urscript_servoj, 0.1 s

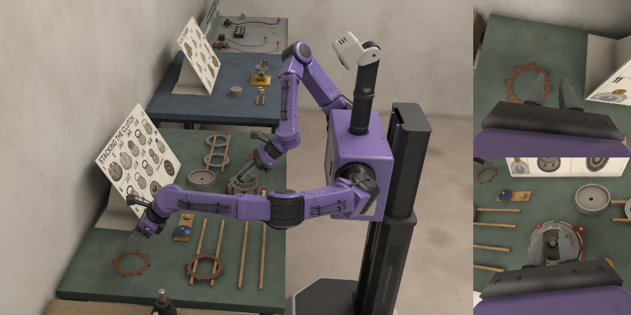R joints 143 17 60 134 53 65 93, 420 11 94, 69 18 -70, 25 -97 -1, 27. L joints 111 43 58 70 83 50 10, 737 330 59, 62 -5 -79, -8 -100 0, 30. Torso joints 615. Base. Camera 332 1481 1065, 7 -85 -52, -100 -8 1
servoj([2.4898, 0.2934, 1.0485, 2.3327, 0.9184, 1.1394, 1.6254]) # right
rq_move(182) # right
servoj([1.9308, 0.7559, 1.0071, 1.2140, 1.4528, 0.8730, 0.1709]) # left
rq_move(173) # left
set_torso([0.615])
set_base([0.000, 0.000, 0.0000])

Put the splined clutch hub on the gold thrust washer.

servoj([2.4854, 0.2892, 1.0451, 2.3331, 0.9084, 1.1396, 1.6339]) # right
rq_move(212) # right
set_base([0.000, 0.000, 0.0001])
